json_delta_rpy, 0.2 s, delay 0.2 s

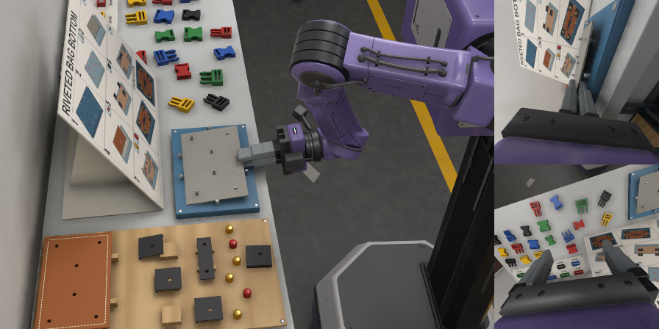R 598 -266 1104, 0 0 -100, 0 100 0, 94. L 469 66 884, 99 9 -13, -13 -1 -99, 8. Base. Camera 510 1043 1848, -3 -70 -71, -100 4 1

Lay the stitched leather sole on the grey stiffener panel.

{"left": {"position": {"x": -8.5, "y": -0.7, "z": 1.0}, "grip": 0.09}}
